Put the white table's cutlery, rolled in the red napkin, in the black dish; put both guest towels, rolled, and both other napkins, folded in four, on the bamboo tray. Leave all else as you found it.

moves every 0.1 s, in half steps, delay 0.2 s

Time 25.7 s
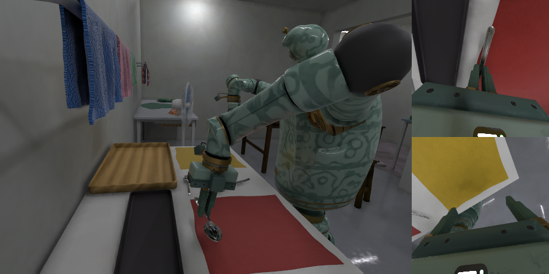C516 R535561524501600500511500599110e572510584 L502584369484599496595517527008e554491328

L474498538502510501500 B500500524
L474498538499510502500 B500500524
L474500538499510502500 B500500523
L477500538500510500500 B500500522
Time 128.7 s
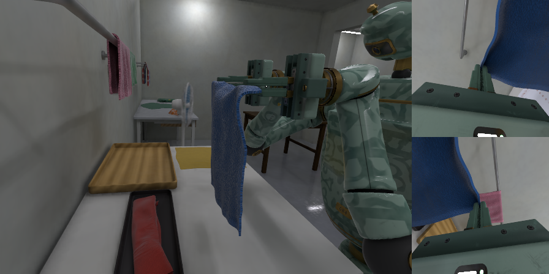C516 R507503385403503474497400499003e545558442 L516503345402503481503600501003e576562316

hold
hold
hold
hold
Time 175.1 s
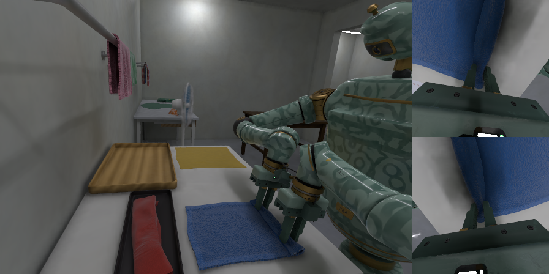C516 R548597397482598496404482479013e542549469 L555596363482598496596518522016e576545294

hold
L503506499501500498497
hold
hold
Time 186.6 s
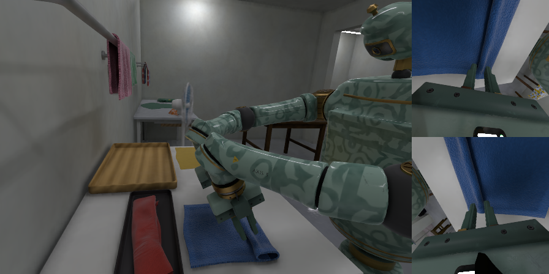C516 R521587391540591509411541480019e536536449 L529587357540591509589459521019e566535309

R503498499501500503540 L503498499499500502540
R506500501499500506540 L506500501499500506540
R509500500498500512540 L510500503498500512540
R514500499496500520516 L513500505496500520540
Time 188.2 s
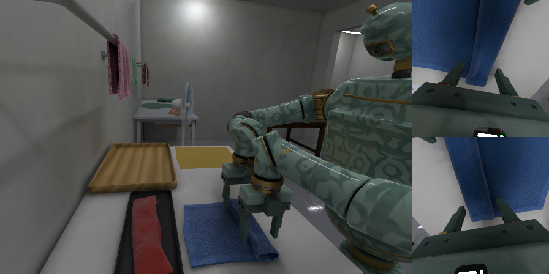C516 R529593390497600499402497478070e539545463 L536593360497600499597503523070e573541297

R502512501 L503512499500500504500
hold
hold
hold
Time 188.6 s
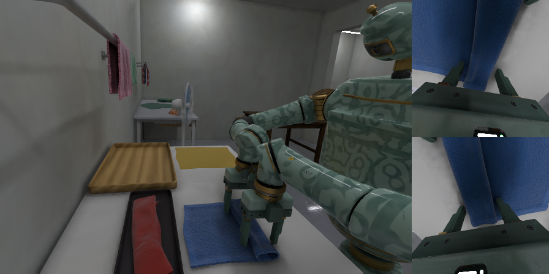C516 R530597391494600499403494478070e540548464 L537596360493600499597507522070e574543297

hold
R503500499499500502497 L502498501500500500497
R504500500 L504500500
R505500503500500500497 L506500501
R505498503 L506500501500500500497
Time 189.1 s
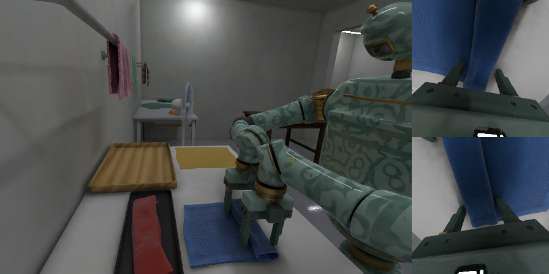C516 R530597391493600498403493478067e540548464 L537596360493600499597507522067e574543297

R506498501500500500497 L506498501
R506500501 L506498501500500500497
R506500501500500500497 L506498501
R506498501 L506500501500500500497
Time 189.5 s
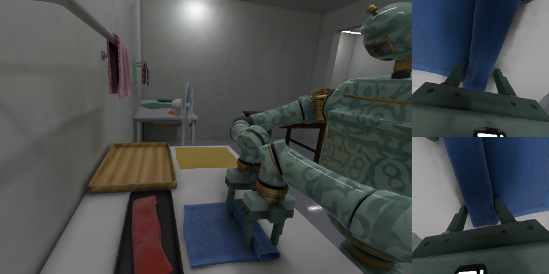C516 R531597391493600498403493478061e540548464 L538596361493600499597507522061e574543296

R506498501500500500497 L506500501
R506500501 L506500501500500500497
R506500501500500500497 L506498501
L506498501500500500497
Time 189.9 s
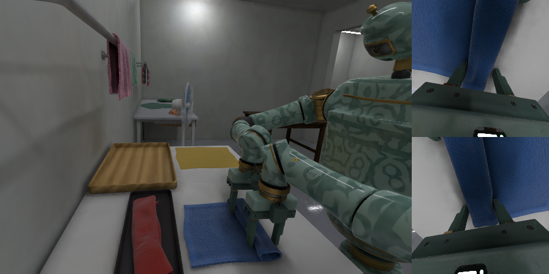C516 R532597391493600498403493478055e540548465 L539596361493600499597507522055e574543296

R505498503500500500497
R506498501 L504500500500500500497
R506500501502500501497 L506500501
R506500501 L506498501500500500497
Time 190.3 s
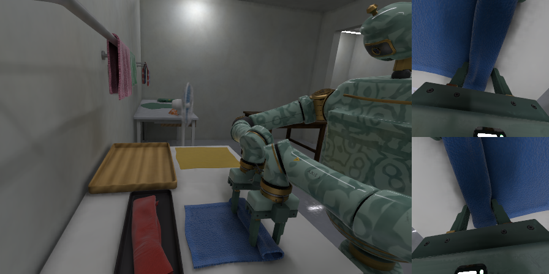C516 R533597392493600498403493478050e540548465 L540596361493600499597507522049e574543296

R506498501500500500497 L506498501
R506498501 L506500501500500500497
R506500501500500500497 L505500503
R504500500 L506498501500500500497
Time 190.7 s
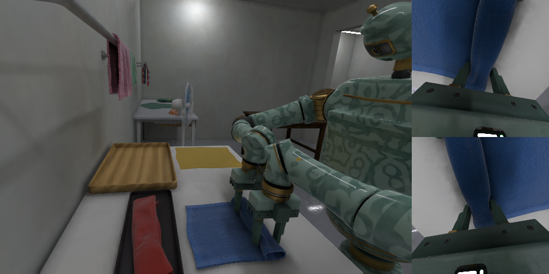C516 R535597392493600499403493478044e540547465 L541596361493600499597507522043e574543296

R504498500500500500497 L506498501
R506498501 L506500501500500500497
R504500502500500500497
R502500501 L502500501500500500497
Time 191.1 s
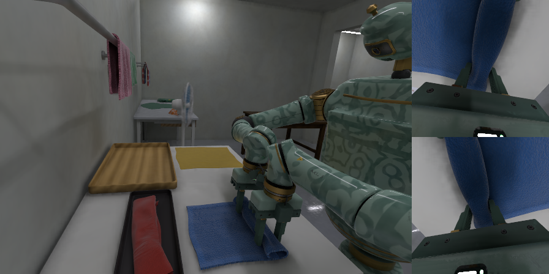C516 R535597392493600499403493478038e540547465 L542596361493600499597507522038e574543295

R503498499500500500497
L500498500500500500497
R500500500500500500497
L500500500500500500497
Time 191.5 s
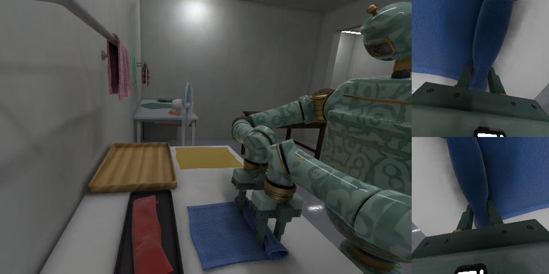C516 R536597392493600499403493478032e540547465 L542596362493600499597507522032e574543295

R500500500500500500497
L502500501500500500497
R502498501500500500497
L502498501500500500497
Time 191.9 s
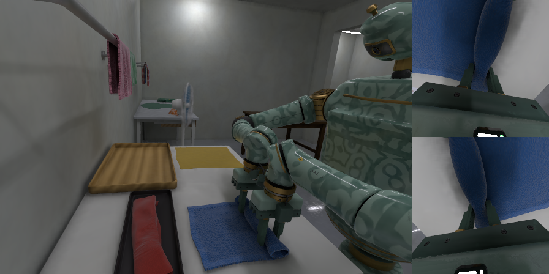C516 R536597392493600499403493478026e540547465 L542596362493600499597507522026e574543296

R500500500500500500497
L501500498500500500497
R502498501500500500497
R502498501 L500500500500500500497
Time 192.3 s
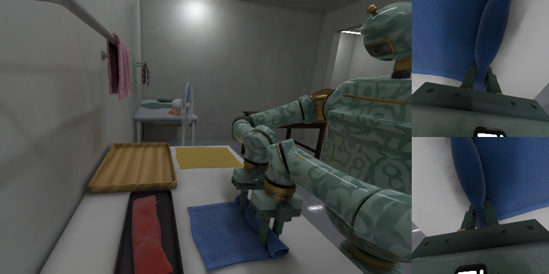C516 R536597392493600499403493478020e540547465 L542596362493600499597507522020e574543295

R500500500500500500497
L502500501500500500497
R502500501500500500497
L501500498500500500497
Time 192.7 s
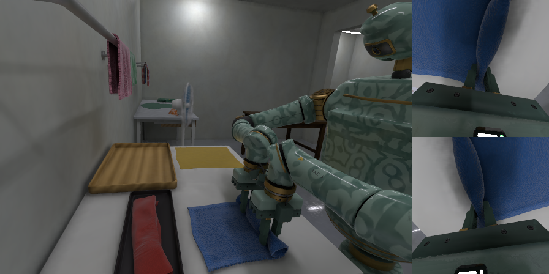C516 R536597392493600499403493478016e540547465 L542596362493600499597507522016e574543295

R500500500500500500497
L500500500500500500497
hold
hold
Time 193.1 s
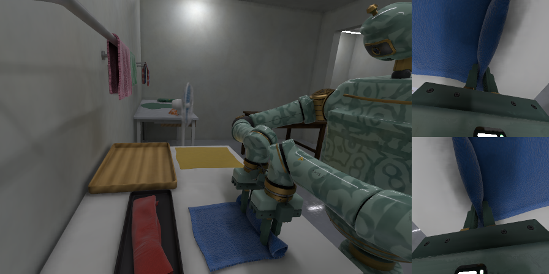C516 R536597392493600499403493478012e540547465 L542596362493600499597507522013e575543295

R502500501500500500520 L502500501498500499519
hold
hold
hold
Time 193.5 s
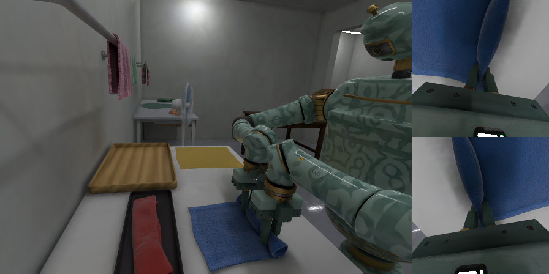C516 R536597392493600499403493478029e540547465 L542596362494600498597507522032e574542296

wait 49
R500494500499500497500 L500494500501500498500
R498488499501500494500 L500488500503500495500
R498482499503500490500 L500482500502498492500
R498478499502500488500 L499480497502498488500
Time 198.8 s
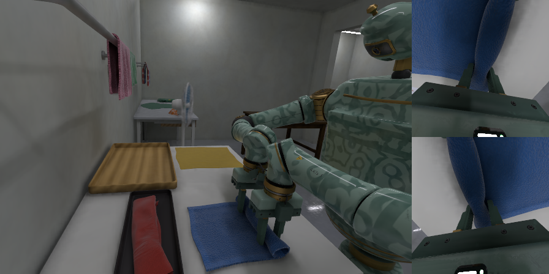C516 R536595392495600499403495478032e540546465 L542595362495600499597505522032e574542296

R498476499502500488500 L498478499503500486500
R498476499502500488500 L499476502503500486500
R497478501503500486500 L497478501503500486500
R496480500505500482500 L494482499504500484500
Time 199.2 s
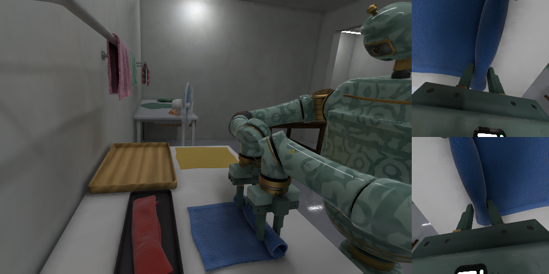C516 R535591392505600501403505478032e538542463 L542591362505600501597494523032e572538296

R490486497504500480500 L492486498504500480500
R489490496504500477500 L490490497505500478500
R488494498504500480500 L488494498504500480500
R492498498503500486500 L491498500503500486500
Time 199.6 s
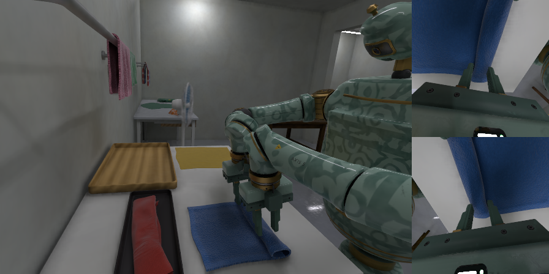C516 R533587391520598504405520478032e536538460 L540587361520598505595480522032e570535299

R496498498502500492500 L496498498502500492500
hold
hold
hold
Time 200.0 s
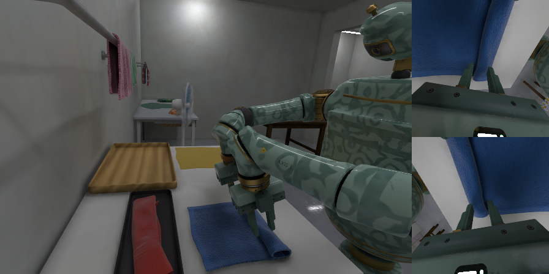C516 R532587391527596506406528479032e536537457 L539587361527596507594472521032e569535301

R487498500498500504503 L487498495498500504503
R469496499499500506500 L472496489497500505500
R450492496500500509500e500500484 L454494484498500508500e496502511
R439490492499500511500 L441492479499500511500e494502515
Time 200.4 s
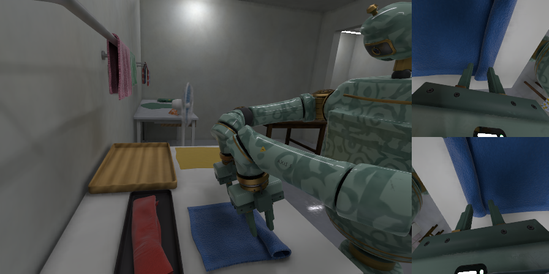C516 R528587391525597506406526478035e536537457 L536587360525597506594474522035e569534301

R435494494498500512500 L437494477498500512500e493500517
R433498493498500512500 L436498479498500512500
R433506493498500512500 L436506479498500512500
R435512494498500512500 L437512477496500511500
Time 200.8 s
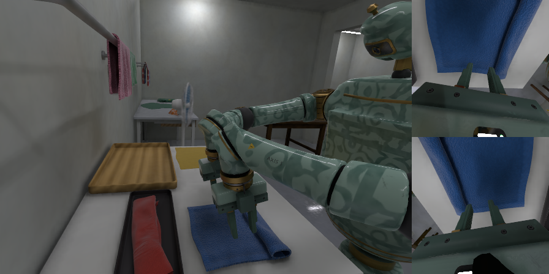C516 R514586389517598504404518478035e536537452 L522586355518598504596482522035e567534305

R438516493498500512500 L441516479496500511500
R444518494496500511500 L446518482498500512500
R457522495498500508500 L459520487499500511500
R471522498499500506500 L473522492498500508500
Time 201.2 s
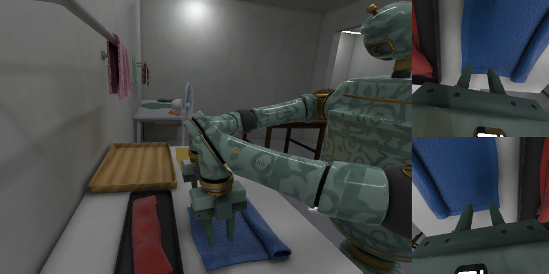C516 R501589387510600502403510478035e537539446 L509589350510599503597489522035e566536311

R485518499 L486518497
R496514500 L496512500
R503508499 L501506498
hold
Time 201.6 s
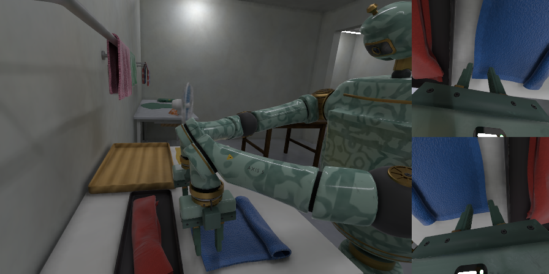C516 R497593387507600501403508478035e537541443 L505593349507600502597493522035e565538314

hold
hold
R500502500 L502502501
R500504500 L502504501
R500508500 L500508500
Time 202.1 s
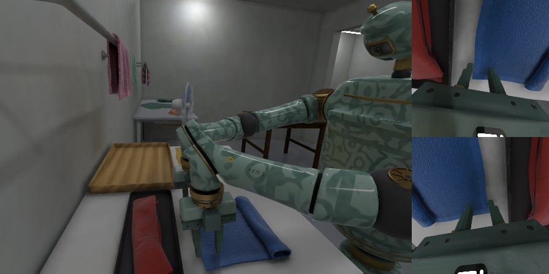C516 R497594386507600502403507478035e538541443 L505594349507600502597493523035e566538313

R497510501 L500510500
R497512501 L500510500
R500512500 L500510500
R500510500 L500508500
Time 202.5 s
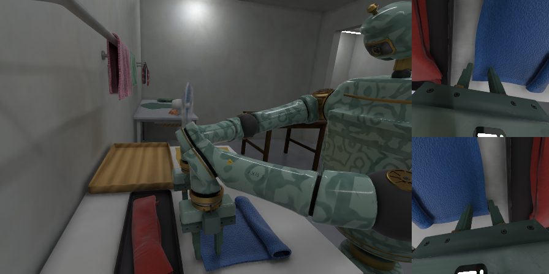C516 R496596387507600502403507478035e538542442 L505596349507600502597493522035e566539314

R500506500 L500506500
hold
R500504500
hold
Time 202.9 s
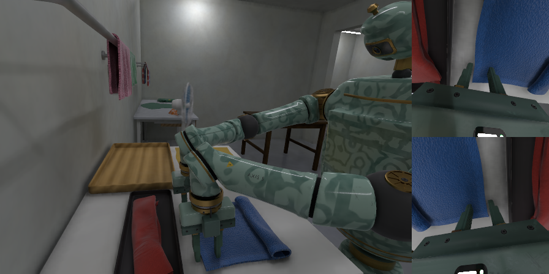C516 R496597386507600501403507478035e538543442 L505597349507600502597493523035e566540315

hold
R500504500500500500497 L500506500500500500497
hold
R500504500500500500497
L500506500498500499497
R500504500502500501497
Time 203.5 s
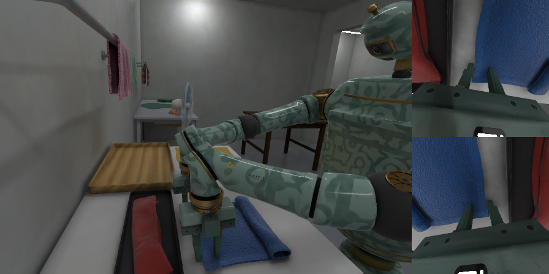C516 R496597386507600501403507478030e538543442 L505597349506600502597493523032e566540314

L500506500500500500497
R497504501500500500497
L500506500500500500497
R500504500499500502497
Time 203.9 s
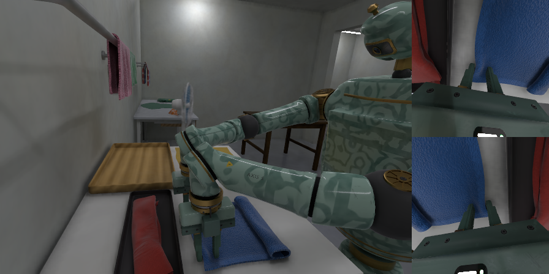C516 R496597386507600502403507478025e538543442 L505597349507600502597493523027e566540315

L500506500500500500497
R500504500500500500497
L500506500499500502497
R499506502500500500497
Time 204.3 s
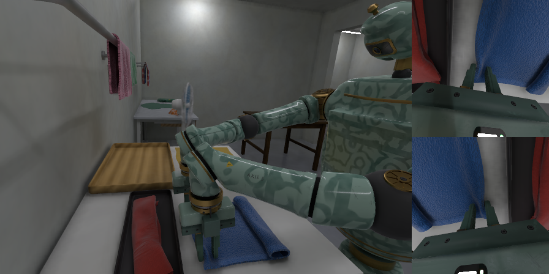C516 R496597386507600501403507477019e538543442 L505597349507600502597492523022e566540315

L498506499500500500497
R499504502500500500497
L498508499500500500497
R497506501502502501497
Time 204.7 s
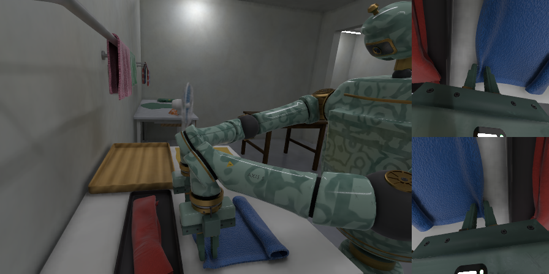C516 R496597386507600501403507477014e538543442 L505597349507600502597493523017e566540315

L500508500499500502497
R500506500500500500497
L498508499500500500497
hold
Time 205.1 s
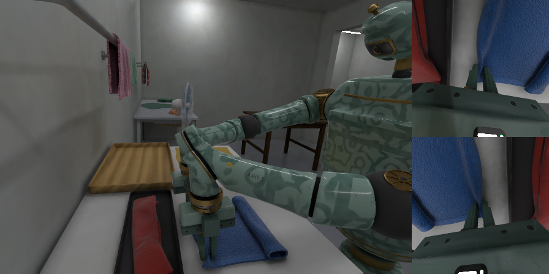C516 R496597386507600502403507478009e538543442 L505596349507600502597493523012e566540315

hold
hold
hold
Le500496496
Le497480494
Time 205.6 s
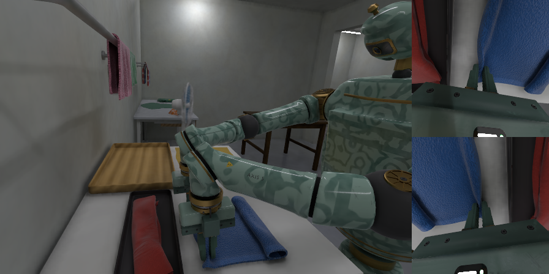C516 R496597386507600502403507478009e538543442 L505596349507600502597493522011e566540315

Le495468493
Le494464494
Le495464497
Le496464500
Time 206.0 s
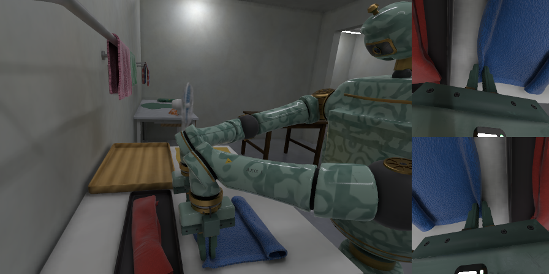C516 R496597386507600502403507478009e538543442 L505597349507600502597493522011e564533314

L501506498e495466502
R500500500499500502500 L501502498499500502500e496474498
R502492501 L501496498
R505482503500500504497 L504484500498500504500
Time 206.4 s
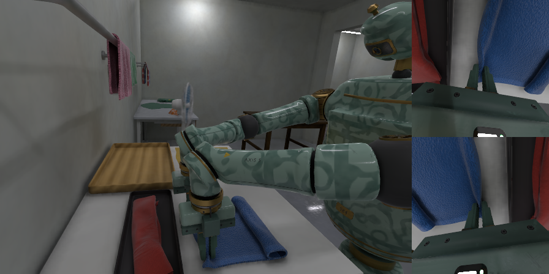C516 R496597386507600501403507478009e538543442 L505596349507600502597493522010e563526314

R508472502500500504500 L509474500498500504497
R512464502499500506500 L512466502499500506500
R516460504499500506500 L514462503499500506500
R519460503498500508500 L517460502499500506500
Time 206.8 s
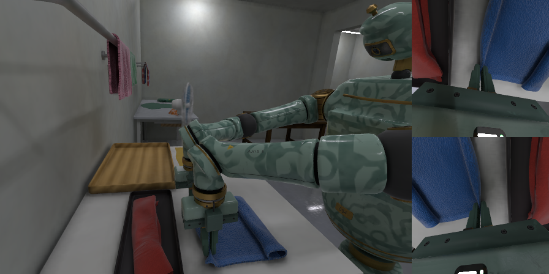C516 R498592387503600501403503478005e537541446 L507592350503600501597497522005e564522310

R520458504498500508500 L520458504498500508500
R525456504498500508508 L525458504498500508500
R527458505498500508500 L527460505498500508500
R528464506498500508500 L530462507500500509500
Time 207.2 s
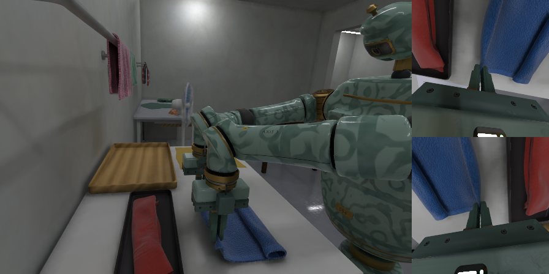C516 R502582388497600499403497478005e536537453 L511583350497600499597503522005e566515304

R533466507498500508500 L532464508500500509500
R536468506498500508500 L535468508497500510500
R536468508499500511500 L536470508497500510500e514466483
R538472509499500511500 L536472508498500508500e515464485
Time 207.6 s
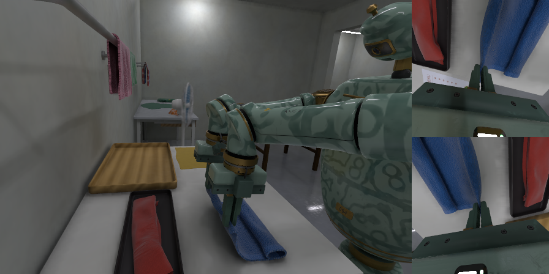C516 R509575389490599498403490478005e535533459 L518575352490599498597511522005e570508299

R539474508497500510500 L538472509498500508500
R539476508498500508500 L541476509499500511500
R541482509498500508500 L543482510499500511500
R544488508499500511500 L543488510497500510500
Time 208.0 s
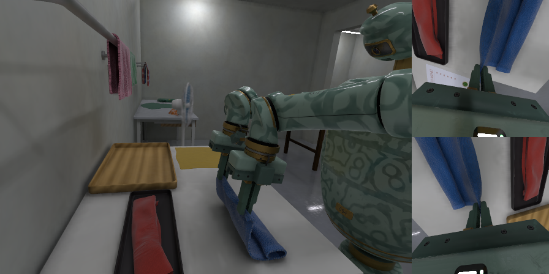C516 R517569391482598496404482478005e535529465 L526569354482598496596518522005e573501295

R545492509499500511500e503494515 L544492511497500510500
R547494510497500510500e503496511 L546494511497500510500
R547496510498500508500 L546496511498500508500
R543504510498500508500 L544504511498500508500
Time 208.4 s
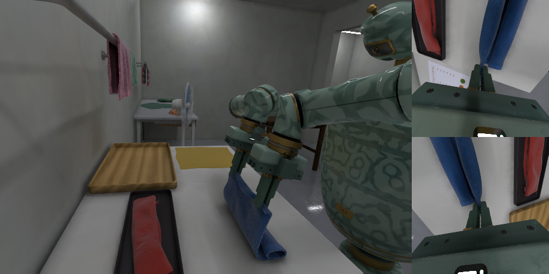C516 R527567393474596494406473479005e536527468 L536567356474596494594526522005e575496294

R541510509498500508500 L543510510498500508500
R544518508498500508500 L543516510498500508500
R544520508498500508500 L543520510498500508500
R541522509499500506500 L541524509499500506500
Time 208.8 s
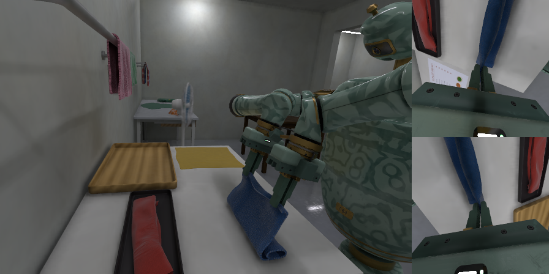C516 R536569396468594492408467479005e536527470 L545569358468594493592533521005e575494295

R539524508499500506500 L538524509499502506500
R537528507499500506500e500520491 L536528508499502506500
R535532508500500504500 L535532508499500506500
R532534508500500504500 L533534507498500504500
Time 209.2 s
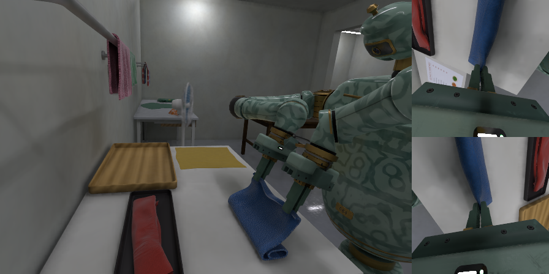C516 R545575397463592491410462480005e536529469 L553575360463593492590538521005e573495299

R530536507500500504500 L532536508498500504500
R527536505500500504500 L528536506500500504500
R525534504500498504500 L524532506500500504500
R520530504498498504500 L520530504498500504500
